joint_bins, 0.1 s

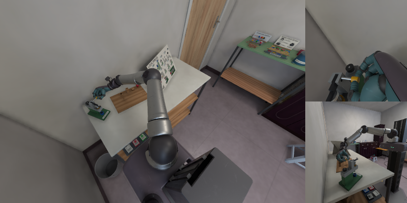R joints 33 79 46 61 28 53 -41, 672 97 140, -35 79 -50, 92 40 0, 0, tips 20 35 105, 18 57 108, 7 45 63, -10 43 56, -22 42 51. Torso joints 728. Base. Camera 0 105 806, 46 -39 -80, -65 -76 0

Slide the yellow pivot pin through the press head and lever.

128 128 128 128 128 128 128 0 128 127 129 128 128 128 128 128 128 128 128 128 128 128 128 128 128 128 128
